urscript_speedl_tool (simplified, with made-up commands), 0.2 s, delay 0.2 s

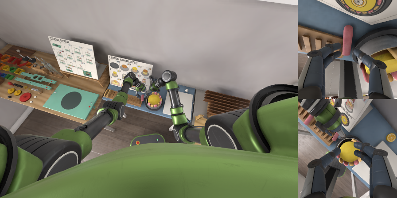R 25 724 413, -19 94 29, 83 0 56, 32, tips 0 -25 145, 12 24 146, -12 24 147. L -65 881 431, 8 95 -29, 100 -8 -1, 31, tips 0 24 146, 12 -24 147, -12 -23 147. Base. Camera 933, 0 91 42, 100 0 0

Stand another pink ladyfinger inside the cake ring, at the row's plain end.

right: speedl(in_tool([0.000, 0.000, 0.000, 0.00, 0.00, 0.00]), a=5)
right: rq_move(192)
right: set_thumb([0.000, 0.000, 0.000])
right: set_index([0.000, 0.000, 0.000])
right: set_middle([0.000, 0.000, 0.000])
left: speedl(in_tool([-0.002, 0.000, 0.025, 0.00, 0.00, 0.00]), a=5)
left: rq_move(193)
left: set_thumb([0.000, 0.000, 0.000])
left: set_index([0.000, 0.000, 0.000])
left: set_middle([0.000, 0.000, 0.000])
set_base([0.000, 0.000, 0.00])
